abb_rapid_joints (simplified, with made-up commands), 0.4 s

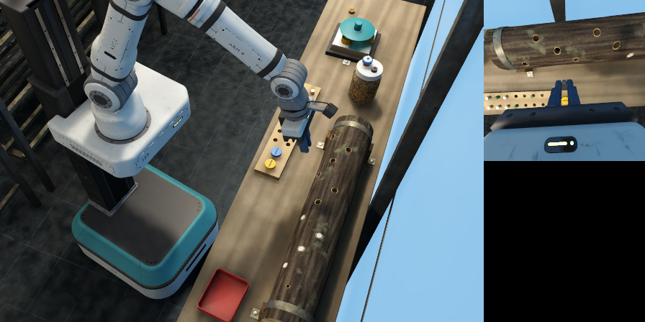R joints -14 17 108 0 38 3, 588 126 173, 28 6 -96, 20 -98 -1, 11. Torso joints 478. Base. Camera 839 -567 1161, -30 47 -83, 84 54 0
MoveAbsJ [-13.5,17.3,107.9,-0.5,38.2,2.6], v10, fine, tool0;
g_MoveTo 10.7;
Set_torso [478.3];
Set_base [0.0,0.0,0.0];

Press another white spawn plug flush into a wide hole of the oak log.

MoveAbsJ [-2.9,17.6,104.9,5.8,34.6,-12.1], v300, fine, tool0;
g_MoveTo 0.0;
Set_base [0.3,0.0,0.0];
